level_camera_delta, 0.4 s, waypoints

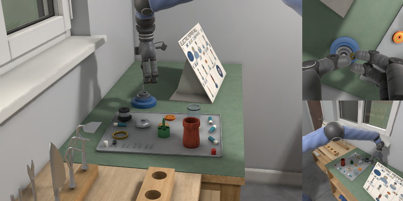R -27 538 1548, 2 100 0, 22 -1 -97, 2, tips 0 -15 159, 15 13 160, -15 6 159. Base. Camera 647, -1 37 93, 100 3 0

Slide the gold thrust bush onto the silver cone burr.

R470506521501496501498t500503499i500495498m500500500 B500500500
